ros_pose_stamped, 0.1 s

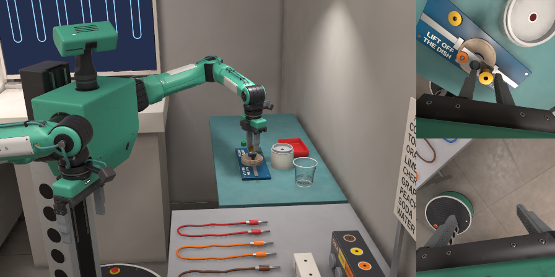R 424 -549 255, 0 0 -100, 0 -100 0, 110. L 535 344 90, 0 0 -100, 80 -60 0, 32. Base. Camera 1023 -1252 812, -36 85 -38, 92 38 -2
right_pose: {position: {x: 0.4236, y: -0.5492, z: 0.2554}, orientation: {x: -1.000, y: 0.001, z: 0.001, w: 0.000}}
right_gripper: {position: 0.1100}
left_pose: {position: {x: 0.5354, y: 0.3442, z: 0.0902}, orientation: {x: 0.895, y: 0.447, z: 0.001, w: 0.000}}
left_gripper: {position: 0.0323}
base: {forward: 0.0000, left: 0.0000, turn_left: 0.000}

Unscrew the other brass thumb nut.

right_pose: {position: {x: 0.4238, y: -0.5493, z: 0.2552}, orientation: {x: -1.000, y: 0.001, z: 0.000, w: 0.000}}
left_pose: {position: {x: 0.5357, y: 0.3443, z: 0.0905}, orientation: {x: 0.978, y: 0.210, z: 0.000, w: 0.000}}
base: {forward: 0.0000, left: 0.0001, turn_left: 0.000}
